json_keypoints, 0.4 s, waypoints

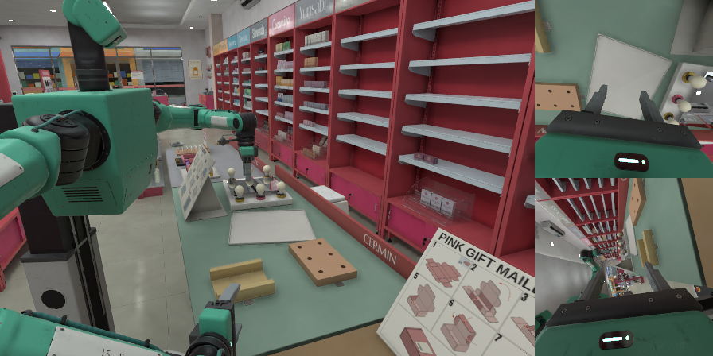R 413 -350 182, 22 96 -16, 0 -16 -99, 74. L 423 341 243, 0 0 -100, -16 99 0, 60. Base. Camera 465 -875 618, 3 95 -30, 100 -4 -2
{"right": {"points": [386.9, -465.8, 201.6, 412.6, -342.5, 228.9, 413.0, -357.9, 136.0]}, "left": {"points": [423.0, 341.0, 362.5, 416.3, 380.9, 242.6, 429.0, 301.5, 242.4]}, "base": [0.0, 0.0, 0.000]}

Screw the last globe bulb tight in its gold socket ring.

{"right": {"points": [386.3, -465.8, 201.8, 412.0, -342.5, 229.2, 412.4, -357.9, 136.3]}, "left": {"points": [426.1, 323.2, 366.5, 419.3, 362.7, 246.5, 432.0, 283.3, 246.6]}, "base": [0.1, -0.2, 0.000]}
